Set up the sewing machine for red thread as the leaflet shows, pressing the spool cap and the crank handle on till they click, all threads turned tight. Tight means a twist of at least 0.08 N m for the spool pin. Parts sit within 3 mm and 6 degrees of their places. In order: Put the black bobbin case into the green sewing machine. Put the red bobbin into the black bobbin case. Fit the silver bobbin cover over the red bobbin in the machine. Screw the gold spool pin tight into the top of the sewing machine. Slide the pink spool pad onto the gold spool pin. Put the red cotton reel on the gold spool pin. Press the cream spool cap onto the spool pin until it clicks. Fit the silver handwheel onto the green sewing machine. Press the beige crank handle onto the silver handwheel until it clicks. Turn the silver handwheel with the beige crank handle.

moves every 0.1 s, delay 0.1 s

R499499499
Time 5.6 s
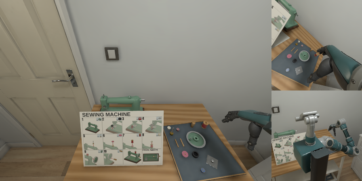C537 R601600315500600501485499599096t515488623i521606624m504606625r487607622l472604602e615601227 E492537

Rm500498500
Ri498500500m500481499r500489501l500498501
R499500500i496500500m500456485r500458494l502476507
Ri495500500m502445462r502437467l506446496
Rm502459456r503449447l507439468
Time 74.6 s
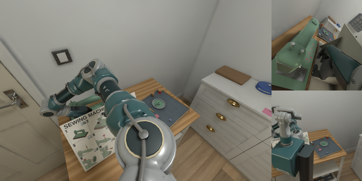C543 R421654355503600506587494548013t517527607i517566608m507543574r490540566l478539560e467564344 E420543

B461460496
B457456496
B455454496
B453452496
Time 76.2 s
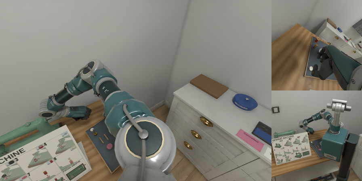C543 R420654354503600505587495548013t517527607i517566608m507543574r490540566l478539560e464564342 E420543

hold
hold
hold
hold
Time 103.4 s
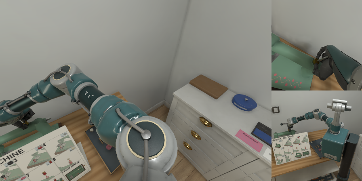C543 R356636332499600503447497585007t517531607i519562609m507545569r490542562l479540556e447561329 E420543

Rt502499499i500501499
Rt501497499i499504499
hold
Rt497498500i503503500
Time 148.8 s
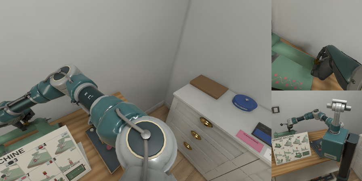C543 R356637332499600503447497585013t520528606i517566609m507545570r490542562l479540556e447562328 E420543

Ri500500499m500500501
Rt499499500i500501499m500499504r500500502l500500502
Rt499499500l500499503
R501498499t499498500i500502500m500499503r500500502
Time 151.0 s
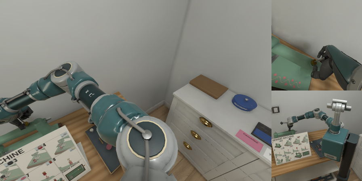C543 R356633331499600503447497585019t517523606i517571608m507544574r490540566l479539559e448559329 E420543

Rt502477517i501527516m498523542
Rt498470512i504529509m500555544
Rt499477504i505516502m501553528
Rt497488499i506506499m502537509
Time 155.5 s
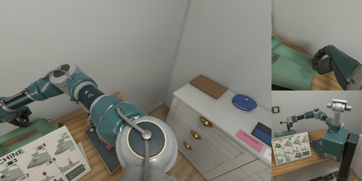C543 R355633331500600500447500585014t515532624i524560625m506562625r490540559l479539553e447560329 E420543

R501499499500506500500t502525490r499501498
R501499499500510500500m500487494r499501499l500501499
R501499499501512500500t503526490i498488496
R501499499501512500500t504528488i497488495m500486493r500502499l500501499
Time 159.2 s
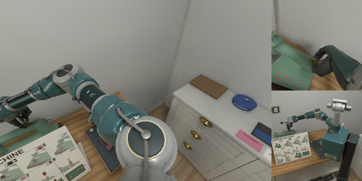C543 R355633330500600500441500580030t515524624i523569625m506569626r490540566l479539559e448561330 E420543

R501499499500497501500
R501499498500498500500
hold
hold
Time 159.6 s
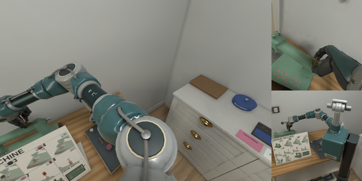C543 R355633330500600500437500577030t515524624i523569625m506569626r490540566l479539559e450561331 E420543

Rm500498499
Rt500504500i500496500m500494499
hold
Ri500495500m500495500
Rt500503500i500495500m500496500
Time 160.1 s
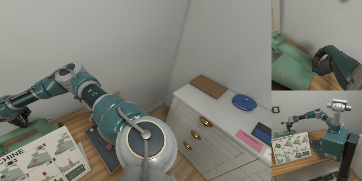C543 R355633330500600500437500577023t515527624i523566625m506564625r490540566l479539559e450561331 E420543

Ri500495500m500501500
Rt500503501i500495500
Rt500503501i500495500
Rt500504500i500500499
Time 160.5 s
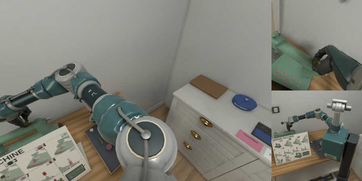C543 R355633330500600500437500577018t515530625i524561626m506565625r490540566l479539559e450561331 E420543

Rt500505498i499496498m500498499
Rt501513496i499492498m500494498r500500498l500501498
Rt501517494i498490497m500491497r500500497l501500497
Rt502519493i498489496m500491496
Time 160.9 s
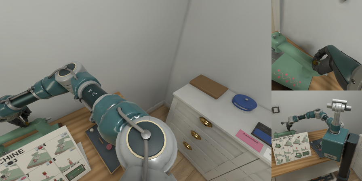C543 R355633330500600500437500577015t515532624i524560625m506563625r490540565l479539558e450561331 E420543

Rt502520493i498489496m499491497r500500497l501500497
Rr500500497
Rl500500498
Rr500500497l500500498
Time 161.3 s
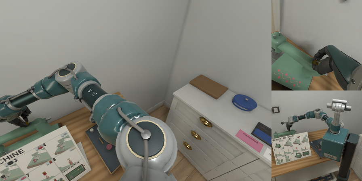C543 R355633330500600500437500577013t516533624i524559625m506563625r490540561l479539555e450561331 E420543

hold
Rr500501497l500501498
R502499500
hold
Rt502521492m500491496r499501499l500501499
Rt502524490i497488495m500490495
Rt502527489i497486495m500488495l500501499
Rt502528488i497485494m500488494r500501499
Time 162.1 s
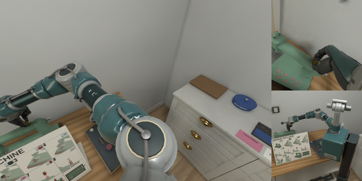C543 R355633330500600500437500577013t516533624i524559625m506562624r490542557l478541552e450561332 E420543

R502499500501502500500
R502499500501506500500r500501499
R502499500500510500500e491499492
R502499500500511500500
R502498500500512500500
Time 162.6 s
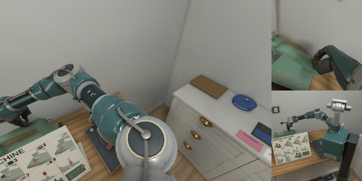C543 R355633330500600500443500582012t515533624i524558625m506563624r490542556l478542551e449561330 E420543

R502498500500511500500
R502499500501510500500
R502498501501507500500t506528488m499486494r500501500
R502498501500504500500
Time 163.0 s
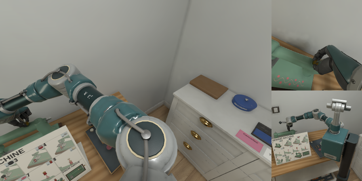C543 R355633330499600500454500589012t513533624i524557625m506563624r490542556l478542551e446561327 E420543

R503499501500503500500
R503499501500503500500
R503499501500503499500
R503499501501504499500t507528488i497488495
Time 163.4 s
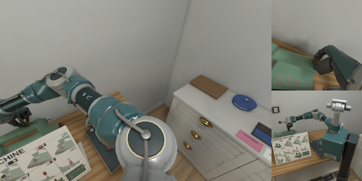C543 R355633330499600500459500591012t513534624i524557625m506564625r490543556l478542551e445561326 E420543

R503499501501506500500
R503498501500507500500
R503499501500505500500
R503499501501504500500
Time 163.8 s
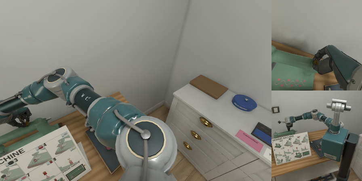C543 R355633330500600500466500594011t515534624i524557625m506564625r490543556l478542551e444562325 E420543

R503498501501503500500
R502499499500500500500t497523490i497487495m499483493
Rm500486494
Rt494515493
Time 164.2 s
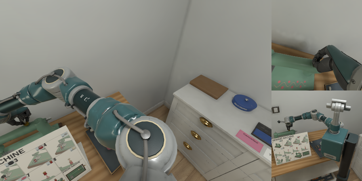C543 R355632331499600500468500595000t525547619i523555624m506561624r490543556l478542551e444562324 E420543

Ri498486494m500486494
Rt494516492
hold
R502499499500500500500t494517492m499485493
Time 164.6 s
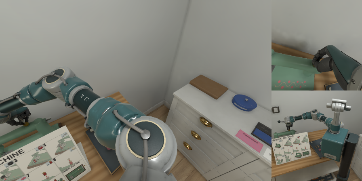C543 R355632330498600500468500595000t525547620i525555625m507561625r490543556l478542551e443562324 E420543

hold
R502499498
Ri495485494
Rt494518491m498486494
R502499498
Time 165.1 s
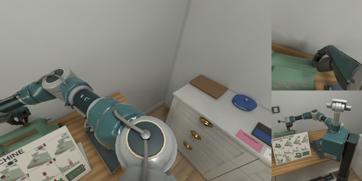C543 R354632331498600500468500595000t525546621i525555625m508559624r490543556l478542551e443562324 E420543

R502499498500500500500t495519491
R502499498t495518490m498486493
Ri497486494
Rt497516491i497487495m499487494
Rt494503496i500496498m500495497r500498502l500499501
Rt492484502i502511501m500507500r500496505l501499503
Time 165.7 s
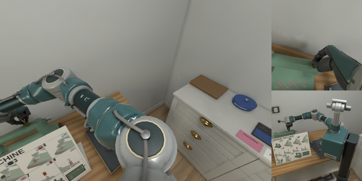C543 R354632331498600500468499595000t524547620i522555625m506558625r490543556l478542551e443562324 E420543

Rt491473503i502516501m500513500r500498508l501498507
Rt490472504m500514501r500499507
Rt491477503i500510500m500508501
Rt497493501i500504500r500500502l500500502
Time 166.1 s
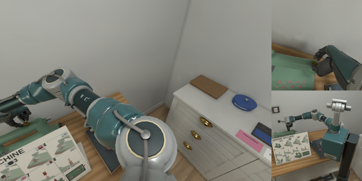C543 R354632331498600500468500595029t517525623i524569626m506569625r490540564l479539557e443562324 E420543

Rt500501501
Rt502505500r500500501l500500501
hold
Ri500499499
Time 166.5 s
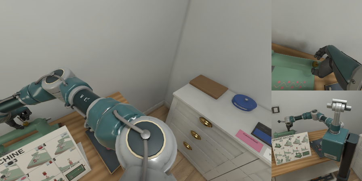C543 R354632331498600500468500595039t514518624i524573626m506572625r490540566l479539559e443562324 E420543

Rt500501500
Rt500502500i500499499
R501499498500499500500t500502501i500497500m500497500
R503501496500497500500t501503500i500498500m500498500
R505502495501493499500t500499500i500501500m500499500
R505502497501490499500t500504500i500498500m500498500
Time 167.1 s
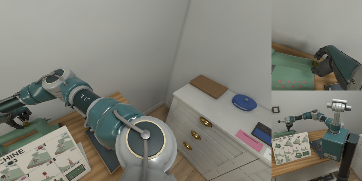C543 R354632331498600500467500594033t515522624i524570625m506570625r490540566l479539559e443562324 E420543

R503500498500487499500t501513497i499493499m500494498r500501498l500500498
R503500498500486499500t500501500i500499500m500499500r500501500l500500501
R503500498500486500500m500502500r500500501l500500501
R503501498500488500500m500503501
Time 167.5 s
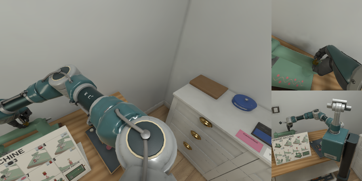C543 R355633330500600500450500587021t516531623i523566625m506566624r490541565l479539558e447562328 E420543

R503500498500491500500
R502500498500494500500
R501499498500496500500
hold
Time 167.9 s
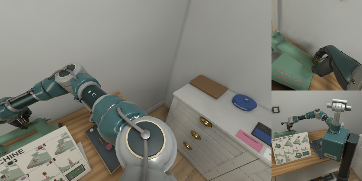C543 R356634329500600501438500579030t515524624i523569625m506569625r490540567l479539560e449562331 E420543

hold
Rt500503500i500497500m500496500
Rt500505500i500496500m500495500
Ri500496500m500495500
Rt500504500i500496500m500501499
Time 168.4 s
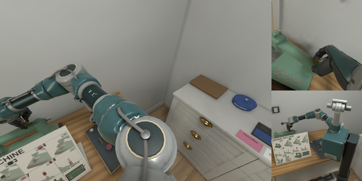C543 R356634329500600501437500578028t515525624i523568625m506568625r490540567l479539560e450562331 E420543

Rt500503500i500495500m500501499
Rt500503500i500501500
Rt500503500
Rt500503500
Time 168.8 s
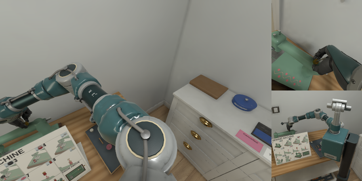C543 R356634329500600501437500578021t515531624i524566626m506568625r490540567l479539560e450562331 E420543

Rt500503500
Rt500503500i500499500m500500501
Rt500503500
Rt500503500
Rt500500499i500498500m500498499
Rt501508497i499494499m500494498r500500498l500500498
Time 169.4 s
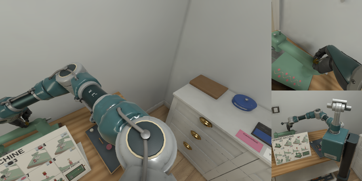C543 R356634329500600501437500578018t515535624i524566626m506569626r490540567l479539560e450562331 E420543

Rt501513496i499492498m500492497r500500497l501500497
Rt501514495i499492497m500492497
Rt501517494i499492497m500491497r500500497l501501497
Rt502519492i498491497m500490496r500500497
Rm499489496r500500497l500500498
Rt501520492i498490497r500500497l500500498
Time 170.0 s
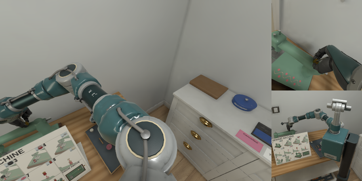C543 R356634329500600501437500578014t516537624i524564625m506567625r490540562l479540556e450562331 E420543

Rl500500498
R502499499500502500500t502521491m500488495r500500497l500501498
R502499500500506500500i499489497l500501498
R502499499500510500500t502524490i499488496m500486495r500501498l500501498
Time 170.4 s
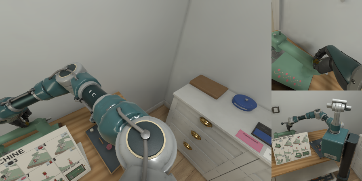C543 R356634329500600501437500578014t515537623i523564625m505567625r490540559l479540554e450562331 E420543

R501498499500512500500t503526488i498487496m500485494e490498490
R501498499500512500500l500501499
R502498500500511500500r499501499
R502498500500510500500
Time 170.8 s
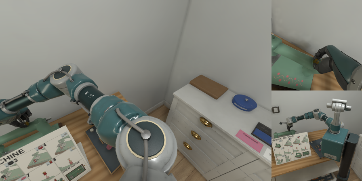C543 R356634329500600500449500586013t514537623i524563625m507568626r491541557l478541551e447561328 E420543

R503498500500509499500
R503498500500508499500t507526488i498489496r500502499
R503499500500507500500
R503499500500507500500
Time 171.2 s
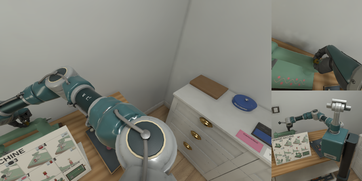C543 R356634329500600500462500593013t512538623i524562625m507568626r490542556l478542551e445562325 E420543

R503499500500506500500t508526488m498483493
R502499499500498500500
R502499499
R502499499500498500500t510526488
